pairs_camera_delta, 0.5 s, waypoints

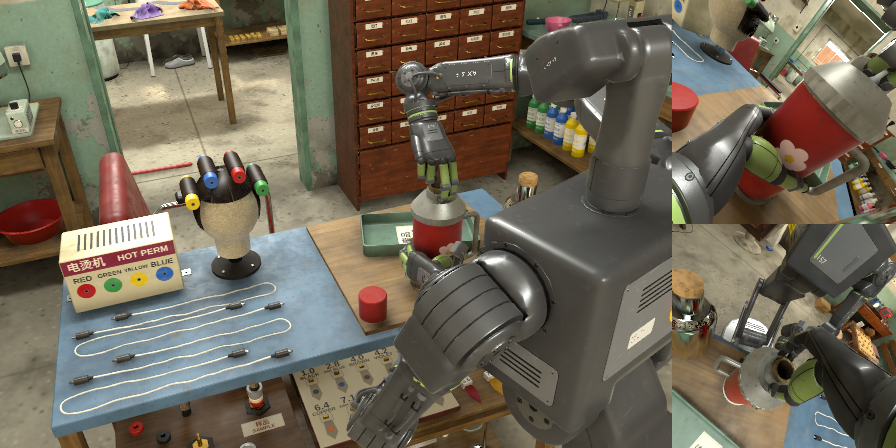R 210 -73 1253, 5 85 53, 27 50 -83, 42, tips 16 18 125, 24 75 125, 5 75 126, -10 41 57, -21 41 52. L 218 58 1333, 44 -30 85, 90 21 -39, 96, tips 19 12 123, 22 -107 123, 5 -103 126, -12 -103 122, -28 -104 102. Base. Camera 859, -5 -85 -53

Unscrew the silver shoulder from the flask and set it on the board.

R: position x=+0 y=-1 z=-1 rotation rx=-3.4 ry=-50.7 rz=-31.6 grip=-14 thumb thumb_x=+2 thumb_y=+35 thumb_z=-11 index index_x=-2 index_y=-20 index_z=-5 middle middle_x=+1 middle_y=-19 middle_z=-7 ring ring_x=-1 ring_y=+2 ring_z=-2 little little_x=+0 little_y=+1 little_z=-1 | L: position x=+0 y=+2 z=+1 rotation rx=-0.5 ry=+0.5 rz=-0.3 grip=-8 thumb thumb_x=+1 thumb_y=-53 thumb_z=+1 index index_x=-2 index_y=+27 index_z=+5 middle middle_x=-2 middle_y=+18 middle_z=+0 ring ring_x=+1 ring_y=+9 ring_z=+2 little little_x=-1 little_y=+1 little_z=+1 | base forward=+0 left=+0 turn_left=+0.0
